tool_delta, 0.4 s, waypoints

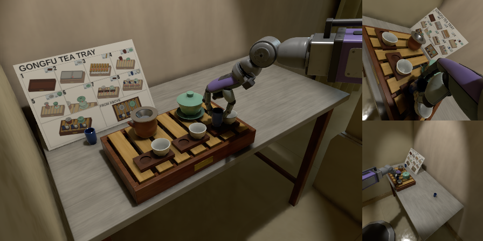R 97 434 653, -1 100 0, -90 -1 44, 29, tips 16 23 122, 24 66 123, 7 67 123, -8 29 64, -17 31 57. Base. Camera 575, -2 58 82, 100 3 0

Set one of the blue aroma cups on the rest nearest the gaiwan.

R499501503501499500485t500509498i500498500m499493497r500500499l501500501 B500500500
